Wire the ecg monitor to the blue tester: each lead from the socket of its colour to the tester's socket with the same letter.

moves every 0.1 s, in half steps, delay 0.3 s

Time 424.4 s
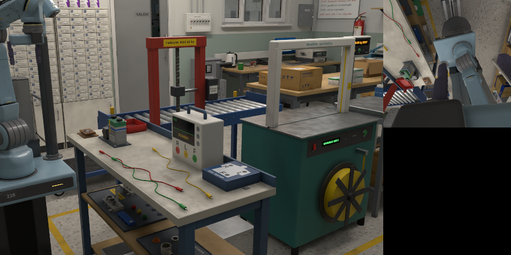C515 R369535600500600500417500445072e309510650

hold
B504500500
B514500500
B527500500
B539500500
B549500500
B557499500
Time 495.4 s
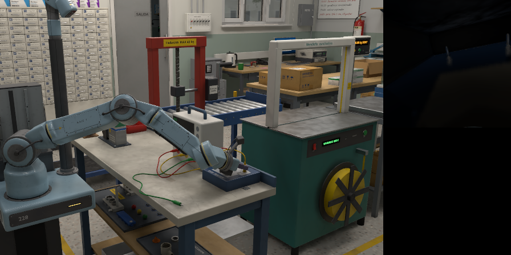C515 R553632597576542550445500584010e445576601

R500500500500500500500
hold
hold
hold
R500500500500500500512
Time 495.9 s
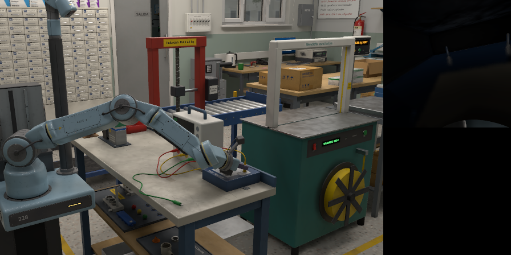C515 R553632597576543549445500584010e445576601

hold
hold
hold
R498498500
R491492494498498500500
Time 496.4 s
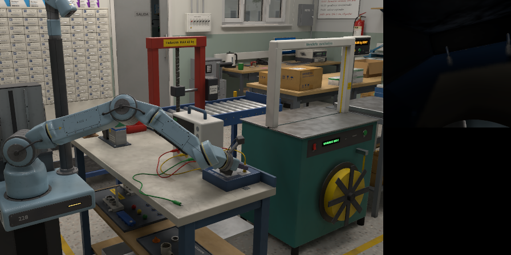C515 R553632597576543549445500584023e445576601

R479484487496496501500
R467478477486490501500
R457480473476480502500
R448484469464470502500
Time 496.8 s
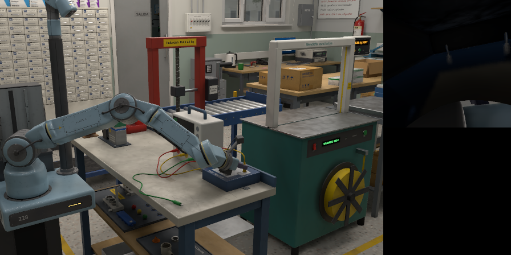C515 R551631596575543550444501583023e445575601

R439490464452464503500
R432494461446458504500
R428496462444456504500e479462508
R428502460444456504500e478462514
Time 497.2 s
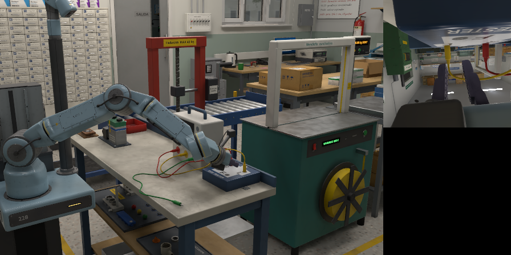C515 R541626590566555551431517570023e441567599

R426502462442456504500e477460516
R428504462444456506500e473460521
R426504460444456504500e472460525
R428504460444456504500
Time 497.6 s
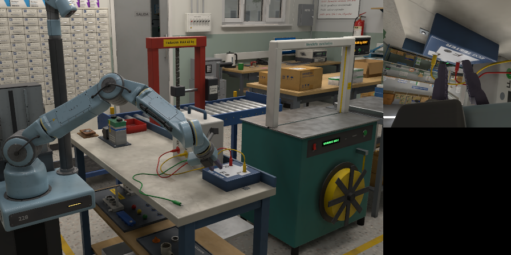C515 R525626582549577542413537533023e436558600

R428504460442456504500
R429506458442456504500
R429506456442456504500
R433510455444456504500
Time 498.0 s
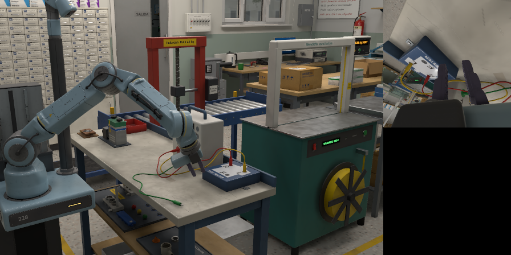C515 R510626573535591520409538487023e430549605

R435512455444456504500
R448518459450462503500
R463524466458470503500
R483526475470480503500
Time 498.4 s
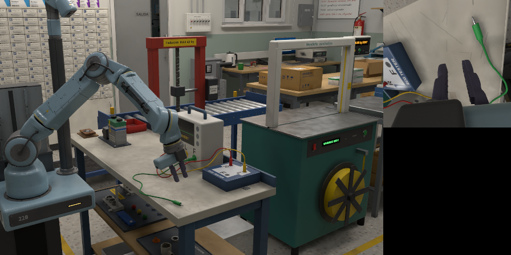C515 R494628564531595491420521444023e422541611

R497526484484488501500
R503518491
R501508496498498500500
R500500500498500500500
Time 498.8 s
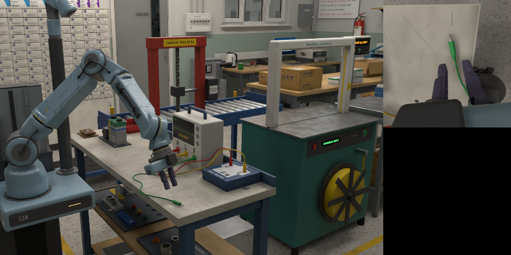C515 R488633558532590472433501426023e419539615

hold
hold
R504508497
R508518497
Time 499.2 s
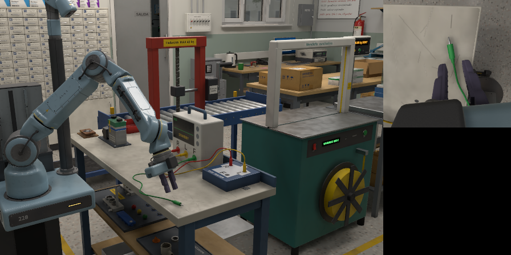C515 R488634557533590471434500425023e421540614

R511526494500502500500
R511532492
R510534490e521522492
R510528490
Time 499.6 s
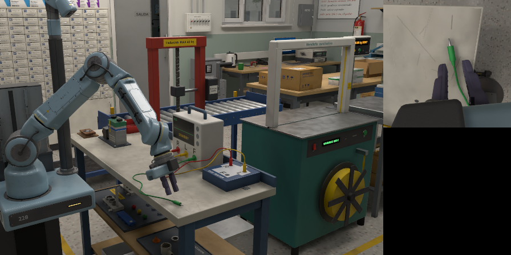C515 R489637556533590471434500425023e422541613

R509520492
R505514495
R502508498
hold
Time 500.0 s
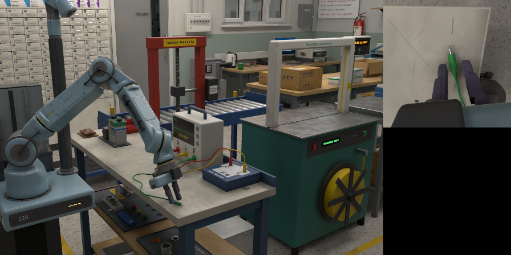C515 R491644554532590471433500426023e426546612

hold
R500502500500502500478
hold
hold
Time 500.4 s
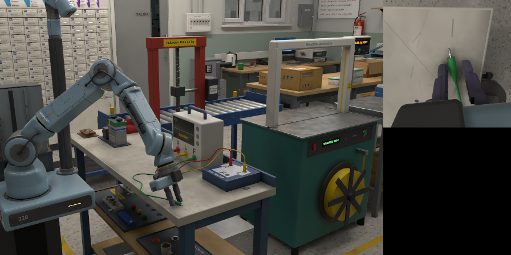C515 R492645554532590471433500426022e428547611

hold
hold
hold
hold
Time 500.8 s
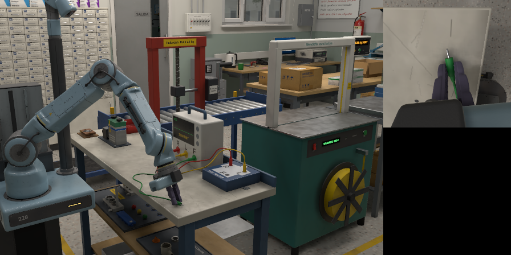C515 R492645553532590470432500426011e428547611

hold
R502486502506502499500
R503470504510506498500
R503458506522516500500
R506454513535524502500
R518448519547534502500
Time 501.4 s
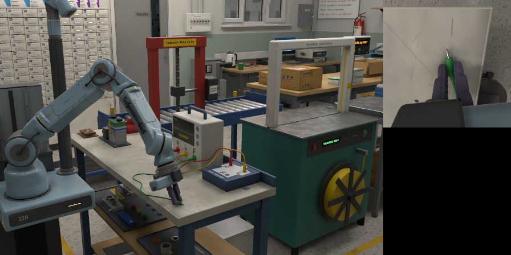C515 R492644554532590472432501427010e427547611

R530446531557540502500
R544454541561542501500
R551464546561542501500
R555472547559542502500
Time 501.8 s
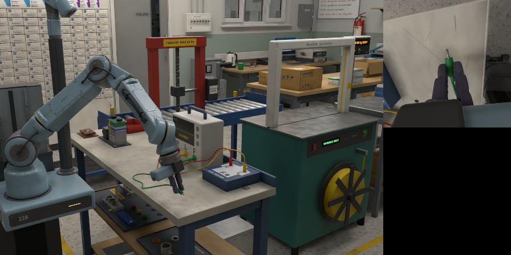C515 R494634556529595488420517442010e425544608

R557476549561542501500
R560482550561542501500e526534473
R562486550561544499500
R562490552561544499500
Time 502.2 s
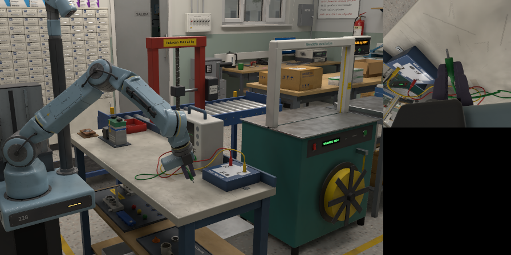C515 R504625566530593522407534483010e428547600

R564488550561544501500
R563488548561544501500
R561492546559542500500
R556496539553538499500
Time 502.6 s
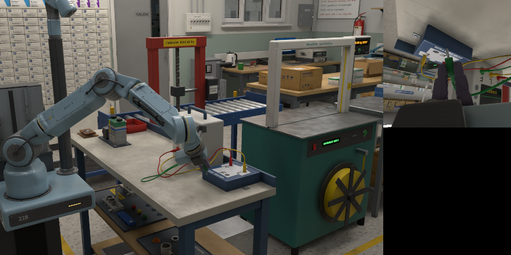C515 R517622577542576549409531529010e433554595

R546500530543532500500
R532508521531522501500
R521514515516512499500e512520508
R509510506
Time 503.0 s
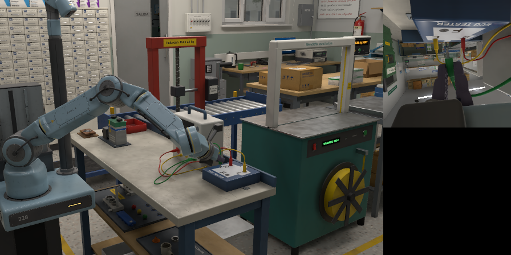C515 R531620586559552562424510564010e437559594

R503504504502502500500
hold
hold
hold
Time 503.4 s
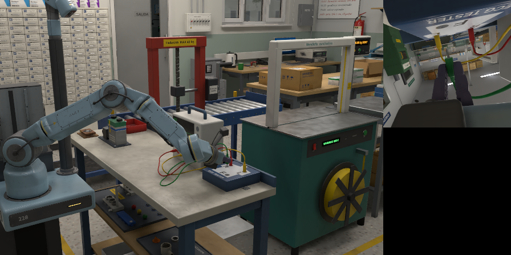C515 R536622590566543562431500572010e439563595

hold
R500508500
R502516500
R502522500
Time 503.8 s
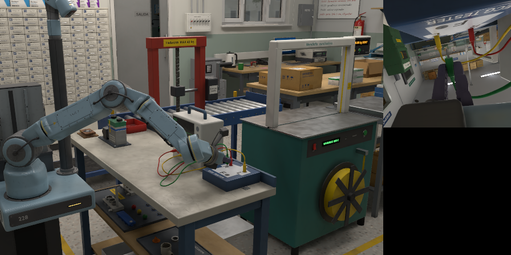C515 R536622590566543562431500573010e439563595

R502524500
R500522500
R500518500
R500512500
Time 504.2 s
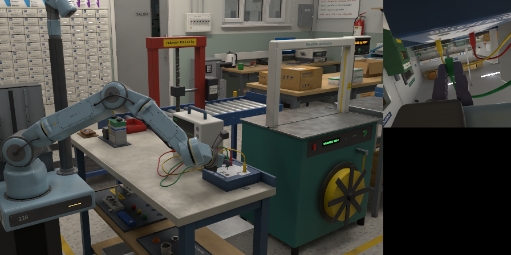C515 R536625590566543562431500573010e440565595

hold
hold
hold
hold
